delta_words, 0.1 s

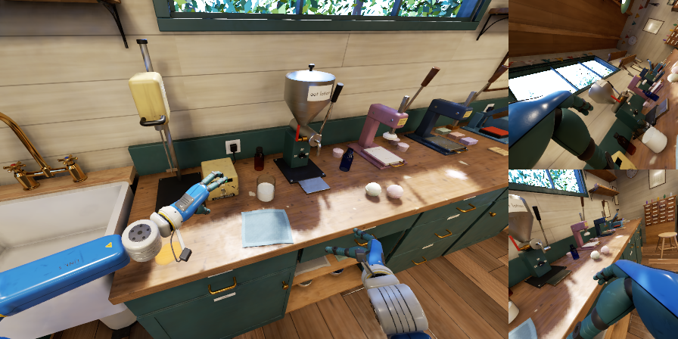R 262 505 348, -42 53 74, 87 0 49, 96, tips 15 -12 123, 21 106 124, 4 106 125. L -119 414 445, 35 57 75, -44 80 -41, 96, tips 15 12 123, 21 -106 124, 4 -106 125. Base. Head 6 36. Camera 1473, 0 58 81, 100 0 0

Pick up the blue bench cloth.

R up 1 L right 21 down 19 away 15 tipnear 12 ccw 12 tipright 22 B500500500
